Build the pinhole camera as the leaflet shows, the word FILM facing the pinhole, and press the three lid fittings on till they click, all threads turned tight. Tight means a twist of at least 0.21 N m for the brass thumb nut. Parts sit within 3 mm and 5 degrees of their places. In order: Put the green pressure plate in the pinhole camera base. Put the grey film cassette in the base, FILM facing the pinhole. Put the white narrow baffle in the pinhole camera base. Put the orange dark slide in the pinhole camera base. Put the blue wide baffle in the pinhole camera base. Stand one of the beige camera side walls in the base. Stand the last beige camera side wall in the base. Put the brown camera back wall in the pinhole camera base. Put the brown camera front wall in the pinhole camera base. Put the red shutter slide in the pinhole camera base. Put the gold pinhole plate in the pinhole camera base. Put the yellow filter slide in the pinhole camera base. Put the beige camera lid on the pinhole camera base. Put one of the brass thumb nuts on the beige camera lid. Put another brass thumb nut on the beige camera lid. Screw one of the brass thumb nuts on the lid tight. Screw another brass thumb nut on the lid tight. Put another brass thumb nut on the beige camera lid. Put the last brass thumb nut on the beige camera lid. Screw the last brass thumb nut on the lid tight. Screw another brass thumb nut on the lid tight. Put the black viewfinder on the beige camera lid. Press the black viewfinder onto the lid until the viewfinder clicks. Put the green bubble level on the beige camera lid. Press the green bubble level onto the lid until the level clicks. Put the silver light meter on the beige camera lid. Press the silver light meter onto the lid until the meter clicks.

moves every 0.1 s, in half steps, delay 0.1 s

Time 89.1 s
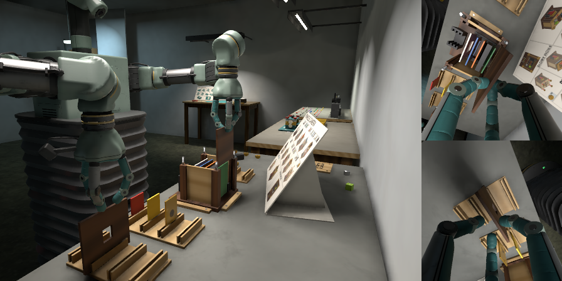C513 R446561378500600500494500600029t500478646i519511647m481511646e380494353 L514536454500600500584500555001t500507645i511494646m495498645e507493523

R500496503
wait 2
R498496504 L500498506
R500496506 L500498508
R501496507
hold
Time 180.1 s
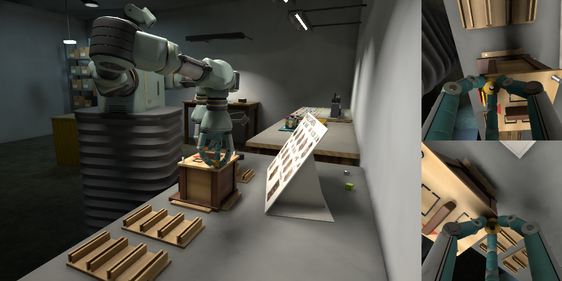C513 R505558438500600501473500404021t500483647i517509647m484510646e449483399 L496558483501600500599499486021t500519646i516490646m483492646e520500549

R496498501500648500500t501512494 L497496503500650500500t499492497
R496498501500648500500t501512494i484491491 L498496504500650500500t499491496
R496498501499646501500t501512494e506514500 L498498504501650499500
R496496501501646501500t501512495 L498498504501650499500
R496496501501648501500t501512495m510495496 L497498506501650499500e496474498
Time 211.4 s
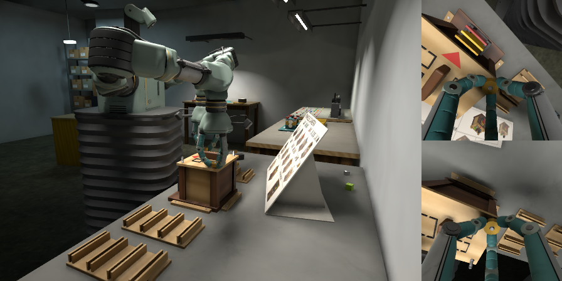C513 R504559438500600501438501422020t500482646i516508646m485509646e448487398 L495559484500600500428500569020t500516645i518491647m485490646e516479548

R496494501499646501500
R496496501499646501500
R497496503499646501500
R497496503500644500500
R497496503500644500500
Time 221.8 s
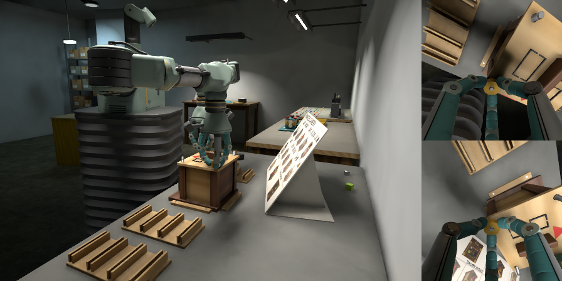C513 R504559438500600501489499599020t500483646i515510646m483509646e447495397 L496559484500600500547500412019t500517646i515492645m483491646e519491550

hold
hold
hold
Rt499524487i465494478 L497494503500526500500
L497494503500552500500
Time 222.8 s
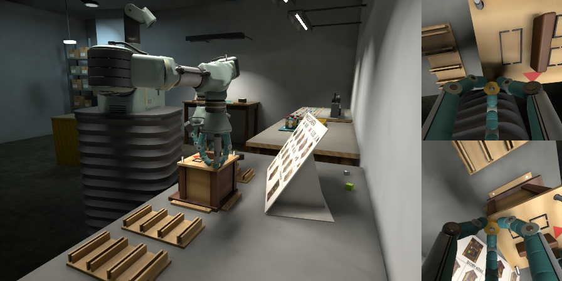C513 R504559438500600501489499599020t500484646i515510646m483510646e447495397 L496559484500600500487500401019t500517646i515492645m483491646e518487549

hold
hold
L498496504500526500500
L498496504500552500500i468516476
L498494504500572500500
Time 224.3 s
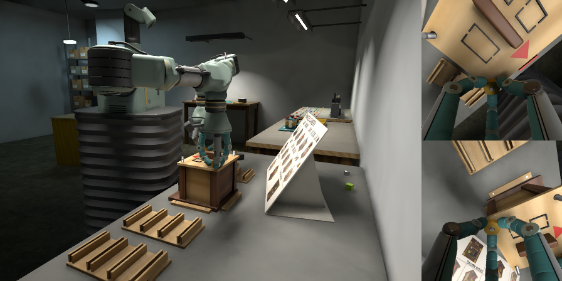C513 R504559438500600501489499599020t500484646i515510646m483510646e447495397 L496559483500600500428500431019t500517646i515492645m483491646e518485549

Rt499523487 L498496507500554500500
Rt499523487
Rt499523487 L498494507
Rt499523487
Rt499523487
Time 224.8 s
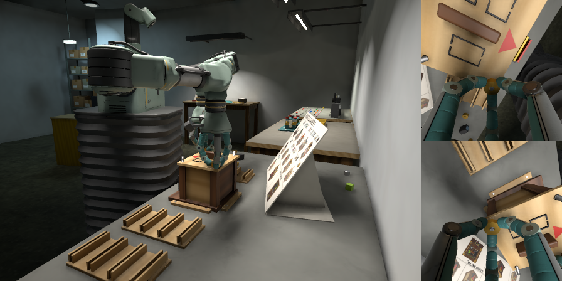C513 R504559438500600501489499599020t500484646i515510646m483510646e447494397 L496559483500600500410500456019t500517646i515492645m483491646e518483549

Rt499523487i466495479 L500494506500500500500
Rt499523487m534473466 L500494506500516500500
Rt499523487 L500494506500540500500
Rt499523487 L498494507500562500500
Rt499523487 L498494507500574500500
Rt498523487 L500494506500562500500
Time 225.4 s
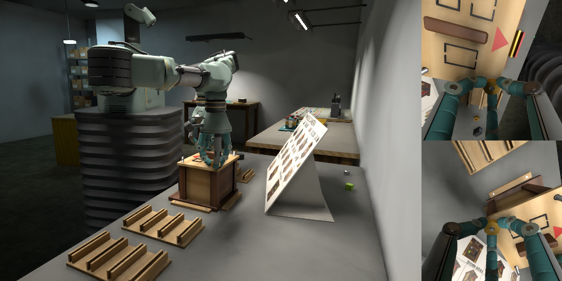C513 R504559438500600501489499599020t500484646i515510646m484510646e447494397 L496559483500600500402500478019t500517646i515492645m483491646e517482549

Rt498523487
Rt498523487 L500494506500514500500
Rt498523487
Rt498523487
Rt498523487
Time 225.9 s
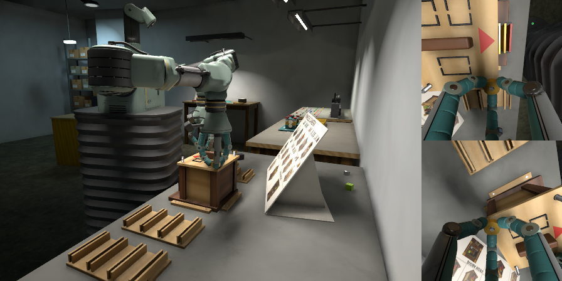C513 R504559438500600501489499599020t500484646i515510646m484510646e447494397 L496559483500600500400500501019t500517646i515492645m483491646e517481548

Rt498523487 L500494506499506499500t499473484m533520473
Rt498523487 L500494506499530499500
Rt498523487 L500494506500554500500
Rt498523487m534474466 L500494506501572499500
Rt498523487 L500494506501570499500
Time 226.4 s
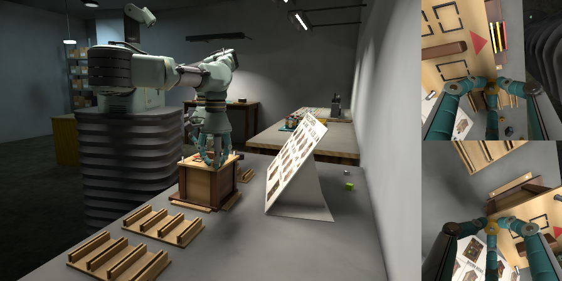C513 R504559438500600501489499599020t500483646i515510646m484510646e447494397 L496559483500600500402500520019t500517646i515491645m483492646e517480548

Rt498523487 L500494506500548500500
Rt498523487 L500494506500524500500
Rt498523487
Rt498523487
Rt498523488i467495480
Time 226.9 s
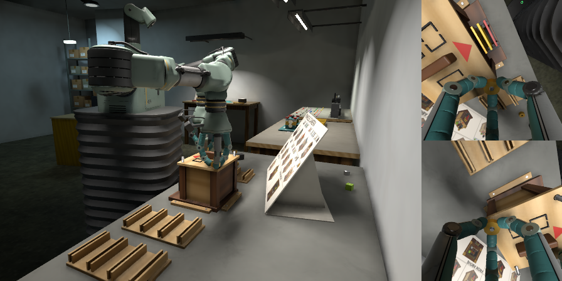C513 R504559438500600501489499599020t500483646i515510646m484510646e447494397 L496559483500600500411500546019t500517646i515491645m483492646e516479548

Rt498523488 L500494506500506500500
Rt498523488 L500494506500530500500
Rt498523487 L500494506500554500500
Rt498523487 L500494506499572499500
Rt498523487 L500494506499570499500
Rt498523487 L500494506500548500500t499473484i469517477m534519473
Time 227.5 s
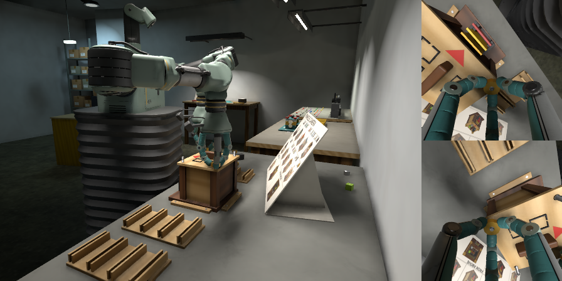C513 R504559438500600500489500599020t500483647i515510646m484509646e448494397 L496559484500600500425500567019t500517646i515491645m483492646e516478548

Rt498523487 L500494506500524500500t499473484
Rt498523487 Lt499473484
Rt498523487 Lt499474484
Rt498523487 Lt499474484
Rt498523487 L500494506500512500500t499474484
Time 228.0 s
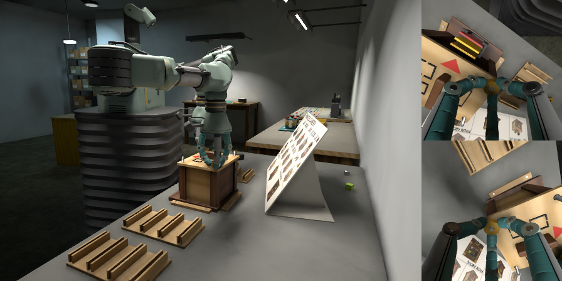C513 R504559438500600500489500599020t500483647i515510646m484509646e448494397 L496559484500600500442500581019t500517645i515491645m483491646e516477548

Rt498523487 L500494506500550500500t499474484m535518473
Rt498523487 L500494506500578500500t499474484
Rt498523487 L500494506499568499500t499474484i470518477
Rt498523487 L498494504499538499500t498474484
Rt498523487 Lt498474484m535518472
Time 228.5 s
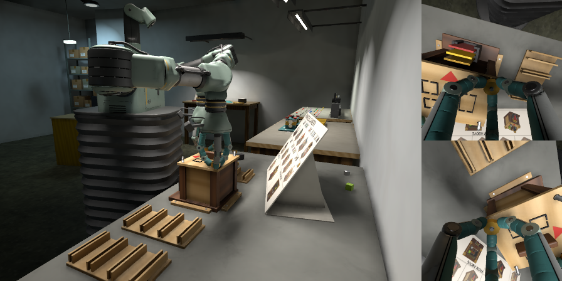C513 R504559438500600500489500599020t500483647i515510646m484509646e448494397 L496559484500600500474500597019t500516645i515491645m483491646e515476548

Rt498523487 Lt498474484
Rt498523487 Lt498474484
Rt498523487 Lt499482491i479513487m525513484
Rt498523487 Lt500496498i495503497m507503497
Rt498523487 Lt500501500i501500500m499500500
Rt498523487 Lt500502500i502499500m499499500
Rt498523487 Lt500503500i502499500m498499500
Rt498524487 Lt500505500i504498500m496497500
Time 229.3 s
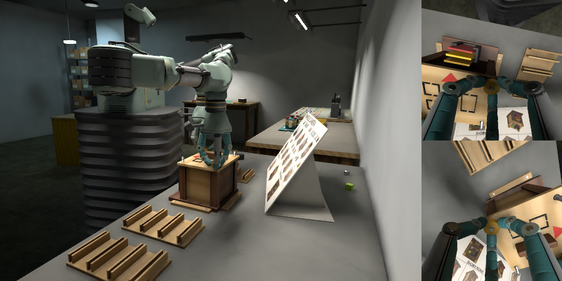C513 R504559438500600500489500599020t500483647i515510646m484509646e448494397 L496559484500600500476501597024t500519646i517489646m480490646e515476548

Rt498524487 Lt500506500i505498500m496497500
Rt498524487 L498498504m498497500
Rt498523487
Rt498523487 Lt500501500
Rt498524487
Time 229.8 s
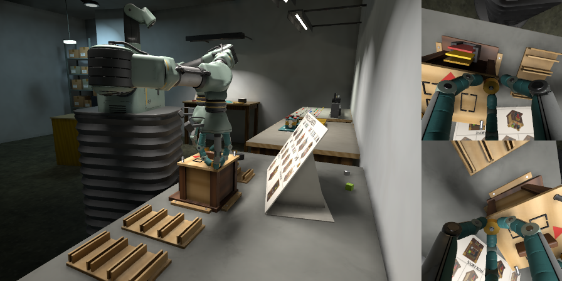C513 R504559438500600500489500599020t500483647i515510646m484509646e447494397 L496559484500600500476501597036t500526646i522487646m477487646e515476548

Rt498524487i468495481 Li501500500
Rt498524487
Rt498524487
Rt498524487
Rt498524487
Rt498524487 L497498503500486500500
Rt498524487 L497498503500442500500
Rt498524487 L497496503500394500500e504518499
Rt498524487 L497496503500362500500
Rt498524487 L498496504500352500500
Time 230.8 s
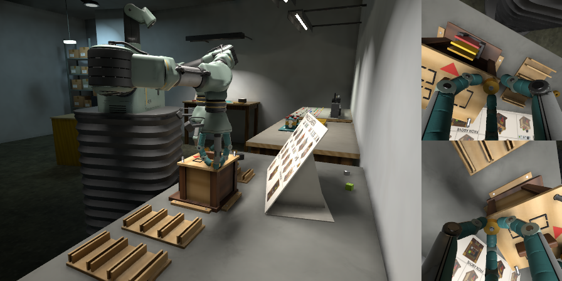C513 R504559438500600500489500599020t500483647i515510646m484509646e447494397 L496559484500600500443500582036t500526646i523487646m477487646e515477548

Rt498524487 L500498503500348500500
Rt498524487 L498498504500348500500
Rt498524487 L498498504499348499500
Rt498524487 L497496503499348499500e507526502
Rt498524487 L498496504499348499500
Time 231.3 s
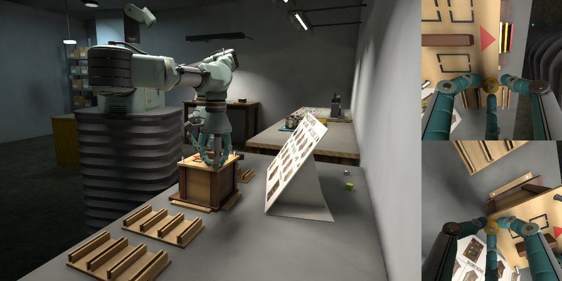C513 R504559438500600500489500599020t500483647i515510646m484509646e447495397 L496559484500600500401500486036t500526646i523487646m477487646e517480548

Rt498524487 L497498503500348500500
Rt498524487 L498498504500348500500
Rt498524487 L497498503500348500500
Rt498524487 L497498503499348499500e506534500
Rt498524487 L497496503499348499500
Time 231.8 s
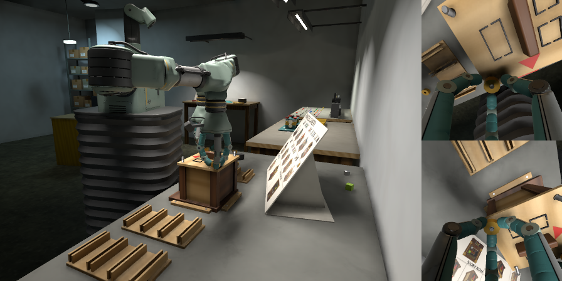C513 R504559438500600500489500599020t500483647i515510646m484509646e447495397 L496559484500600500469500405036t500526646i523487646m477487646e518485549

Rt498524487 L498498504499348499500
Rt498524487 L498496504500362500500t500496500i496502500m504502500
Rt498524487 L498498504500404500500
Rt498524487 L497496503500450500500m504502500
Rt498524487 Lt500496500i496502500m504503500
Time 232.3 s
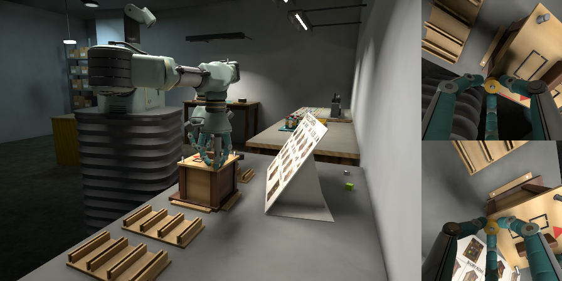C513 R504559438500600500489500599020t500483647i515510646m484509646e447495397 L496559484500600500559500419030t500522646i520488646m480488646e519492550

Rt498524487 L497498503500496500500i496502500m504502500
Rt498524487 Lt500499500m504502500
Rt498524486 Lt500501500i496502500m499500500
Rt498524486 Lt500498499i498502499m503502498
Rt498524486 L498498504500512500500t500485494i484510491m517510490
Rt498524486 L498498504500546500500t500477489i475515483m527516482
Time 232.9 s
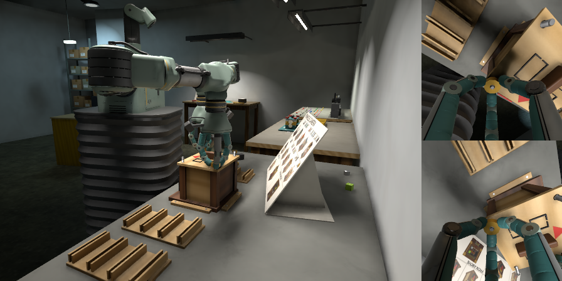C513 R504559438500600500489500599020t500483647i515510646m484509646e447495397 L496559484500600500562500422024t500521646i516491647m483490646e519492550

Rt498524487 L498496504500570500500t500479489i476514484m525515484
Rt498524487 L497496503499560499500
Rt498524487 Lt500478488i478518483m528514482
Rt498524486 Lt500475486i477521480m532514478
Rt498524486m534475467 L496496501500502500500t500473483i474523476m535515474
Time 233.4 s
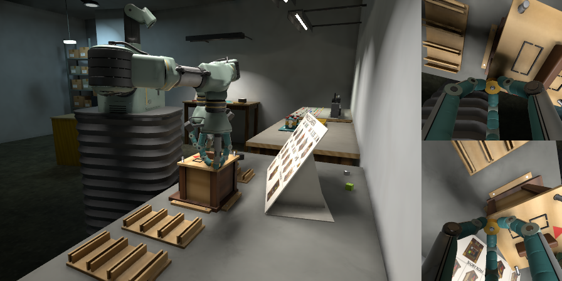C513 R504559438500600500489500599020t500483647i515510646m484509646e447495397 L497559484501600500534500406020t500519646i512488645m483493646e519490550

Rt498524486 Li474524476
Rt498524486
Rt498524486 L496494504500512500500t500473484i475525476m535516474
Rt498524486 L496494504500544500500
Rt498524486 L496496504500566500500
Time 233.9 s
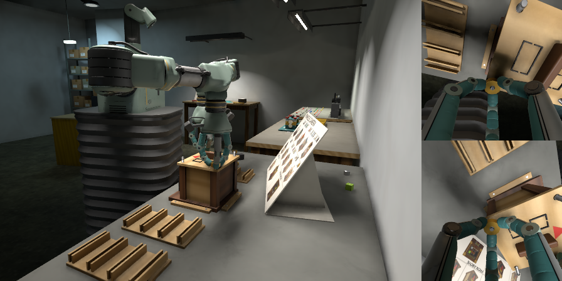C513 R504559438500600500489500599020t500483647i515510646m484509646e447495397 L497559484500600500530500405019t500518645i512489645m484493645e519489550

Rt498524487 L497496503500558500500
Rt498524487 Li475526476m535515474
Rt498524487
Rt498524487 Li476528476m536514474
Rt498524486
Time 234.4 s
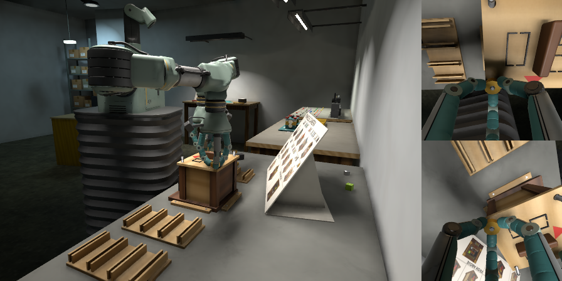C513 R504559438500600500489500599020t500483647i515510646m484509646e447495397 L496559484500600500502500400019t500518645i511488645m483493646e519487549

Rt498524486 Lt500482491i482519485m525511485
Rt498524486 Lt500496498i496505497m507503497
Rt498524486 Lt500501500i501500500m499500500
Rt498524486 Lt500502500i502499500m499499500
Rt498524487 L497496503t500503500i503499500m498498500
Rt498524487 Lt500504500i506498500m496497500
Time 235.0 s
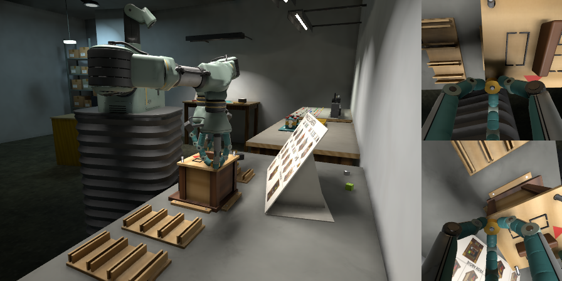C513 R504559438500600500489500599020t500483646i515510646m484509646e447495397 L496559484500600500502500400024t500521646i513486646m481493646e519487549

Rt498524487 Lt500505500i508500500m496496500
Rt498524486 Li508500501
Rt498524486 Lt500502501i505501501m499497501
Rt498524486
Rt499516492i478494488m525482481
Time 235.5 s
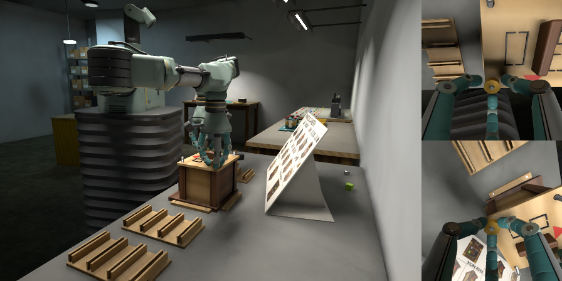C513 R504559438500600500489500599020t500483646i515510646m484509646e447495397 L496559484500600500501500400036t500526646i522486646m477488646e519487549

Rt500504498i494499498m507495497 Lm500499500
Rt500499500i501501500m499500500
Rt500498500i502502500m498501500
Rt500497500i502503500m497501500
Rt500495500i503503500m496502500
Rt500493499i505503500m495503500
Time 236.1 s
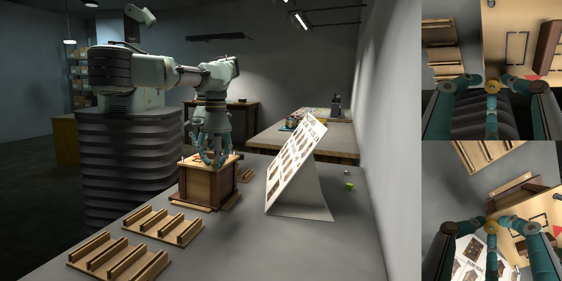C513 R504559438500600501490499599027t500479647i518511647m481511646e447495397 L496559484500600500502500400037t500526647i522486646m477487647e519487549

Rm497502500
Rt500497500
Ri501500500
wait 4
L497492503
L497478503
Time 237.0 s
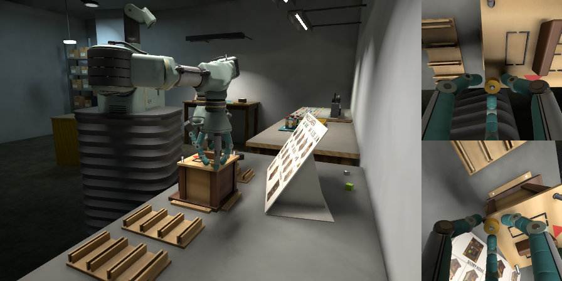C513 R504559438500600501490499599037t500473647i523513647m478513647e447495397 L496559484500600500502500400037t500526647i522486646m477487647e519487549

R499492501 L500462511t500504500i503499500m497498500e502484511
R497476503 L507454537
R500458511t500497500i503502500m497502500 L516460570i503499500
R509446538 L526476610500498500500
R522448573499496501500 L534496638
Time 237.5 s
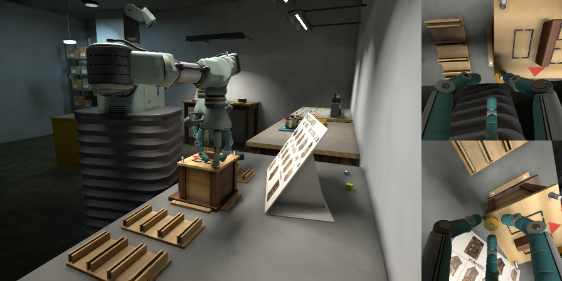C513 R504555438500600501490499599040t500472647i524514647m476514647e447493397 L498552490501600500501500400043t500530647i525485647m474485647e520483554

R534462613499494501500 L541510656500496500500
R542478641499494501500m499500500 L546518657
R543494657500494500500 L546522654
R543504660501494499500 L544524653501498501500
R539514658501494499500 L543526651
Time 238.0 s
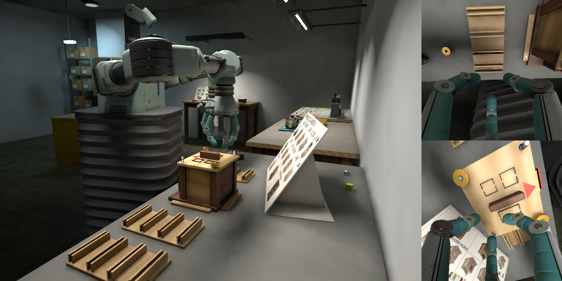C513 R512549464499600500486500599044t500470647i526515647m474515647e466490407 L507555522501600500503500400044t500530647i526485647m474485647e527483585

R537522657501494499500e614512610 L543528651
R537530657500494500500e609520623 L546532652500498500500
R537538657500494500500e598526625 L547534650
R534546654501494499500 L549536649
R532554651501494499500 L549538646
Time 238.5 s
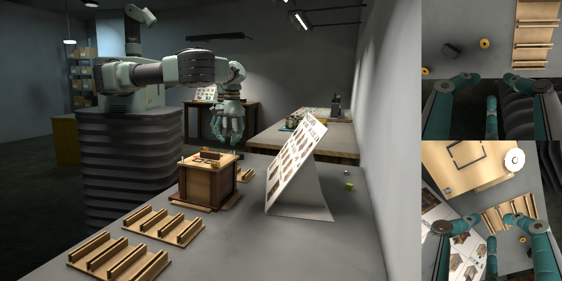C513 R521556497499600500482500598044t500470647i526515647m474515647e490493430 L517562554500600499505499400044t500530647i526485647m474485647e522486619

R530562647 L549542646501498499500
R529570642500496497500 L548544645
R528578638500496497500 L548548642
R525582632501494499500 L546554637500498500500
R521584625 L544564626
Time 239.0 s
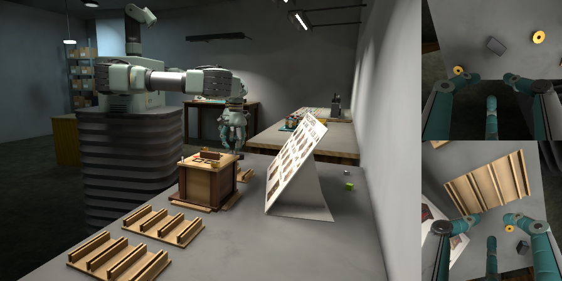C513 R528570528500600499478501598044t500470647i526515647m474515647e504503460 L528572585500600499506499400044t500530647i526485647m474485647e507492647

R519580611501496499500 L539566609
R513564584 L526560574501498499500
R510542554 L514546544
R503520524 L505526517
hold
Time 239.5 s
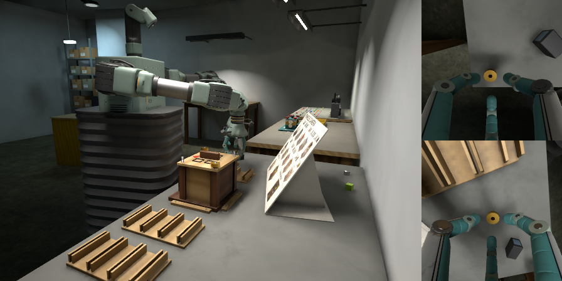C513 R532585548500600500476500597044t500470647i526515647m474515647e505514483 L535585604500600499507499400044t500530647i526485647m474485647e497498657

R497500500
hold
hold
hold
hold
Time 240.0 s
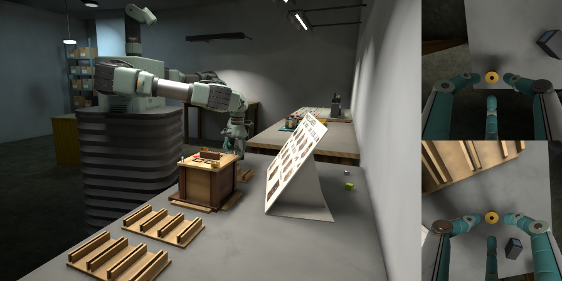C513 R532586549500600500476500597044t500470647i526515647m474515647e505515484 L535585605500600500507500400044t500530647i526485647m474485647e497499657

R497498494 L496496496
L496496493
hold
hold
hold
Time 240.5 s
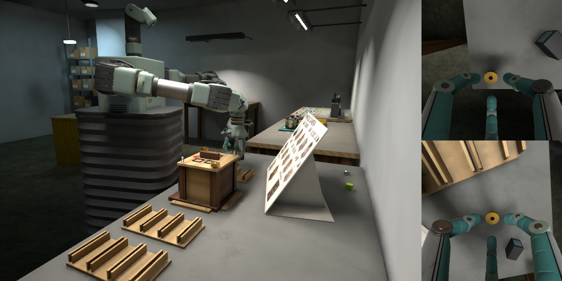C513 R532586549500600500476500597044t500470647i526515647m474515647e505515484 L535585604500600500507500400044t500530647i526485647m474485647e497499657

R496500498 L497500500
R496512498500498500500 L499514501
R496526498 L499528501
R497538500 L500540500
R497538500 L500540500
R497528500 L499528499
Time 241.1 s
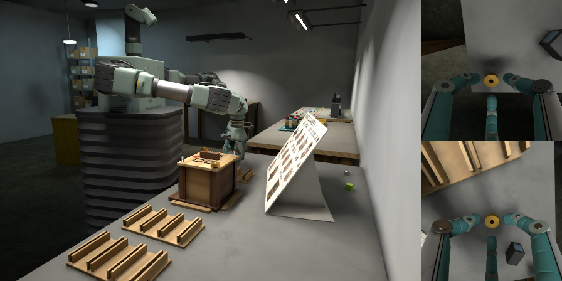C513 R531589549500600500475500597044t500470647i526515647m474515647e505517484 L535589604500600500507500400044t500530647i526485647m474485647e498501656

hold
hold
Rt500505500i496497500m504498500 Lt500495500i496502500m504503500
Rt500506500i495497500 Lt500494500m505503500
Rm504498500 Li496503500
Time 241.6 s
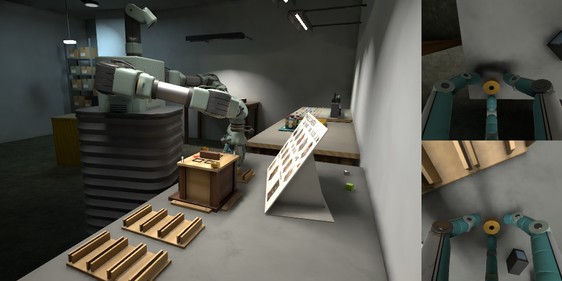C513 R532593549500600500475500597044t500470647i526515647m474515647e504520485 L535593604500600500507500400044t500530647i526485647m474485647e499503656

Rt500506500i495497500m504497500 Lt500494500i496503500m505503500
Rt500506500i495497500m504497500 Lt500494500i496503500m505503500
Rt500506500i495497500m504497500 Lt500494500i496502500m505503500
Rt500506500i495497500m505498500 Lt500494500i495502500m505503500
Rt500501500i499499500m505498500 Lt500497500i495502500m505503500
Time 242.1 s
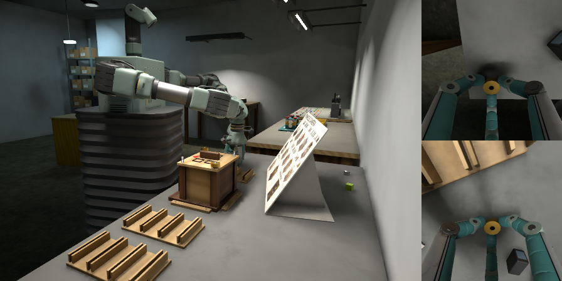C513 R532593549500600500475500597026t500480647i518511647m481511647e504520485 L535593604500600500507500400026t500520647i519489647m482490647e499503656

Rt500502499i498498499m501500499 Lt500495498i494503498m506504497
Rt500510495i488492493m511494494 Lt500487493i485510491m517510490
Rt500518491i478487487m519489488 Lt500480488i476515483m525514482
Rt500520490i475486484m522487486 Lt500479488i474515482m527515481
Rt500516492i479488487m518489489 L499496499i475514483m526515482
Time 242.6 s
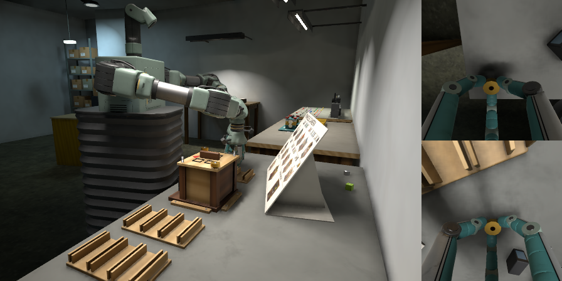C513 R531593549500600500475500597022t500482647i517510647m483510646e504520485 L535593604500600500507500400021t500518647i517490647m484491647e499503656

Rt500514493i480487488m518491491 Li475513484
hold
hold
R497480497
R496462493500494500500 L497494500
